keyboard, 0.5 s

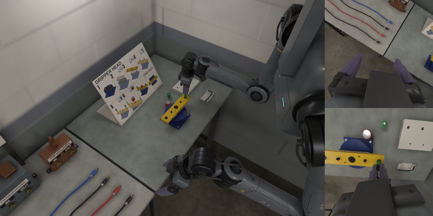R 132 968 963, -1 100 0, 35 0 94, 8. L 7 811 370, -55 82 13, 23 0 97, 94. Base. Camera 1116, 0 76 65, 100 0 0

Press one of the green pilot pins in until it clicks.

R> d4 f10 s2 x8
